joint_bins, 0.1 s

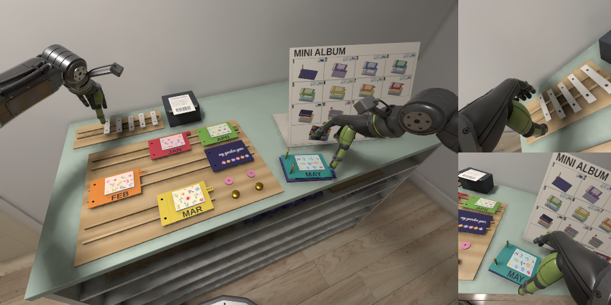R joints 87 63 -84 107 82 -55 43, 513 -212 887, -8 31 -95, 99 17 -3, 96, tips 15 -10 124, 24 102 125, 6 103 126, -10 40 66, -22 39 59. L joints 92 56 -89 69 61 -70 45, 614 482 887, -5 8 -100, -87 -49 0, 72, tips 15 -5 124, 21 -95 125, 4 -89 125, -12 -91 122, -27 -90 109. Torso joints 300. Base. Head 6 46. Camera 103 9 1270, 69 7 -72, 10 -100 0

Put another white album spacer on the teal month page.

128 128 128 127 129 128 127 255 128 128 128 128 128 128 128 128 128 128 128 128 128 128 128 128 128 128 128 128 128 128 217 128 135 128 128 121 128 128 120 128 128 121 128 127 124 126 128 128 128 128 128 128
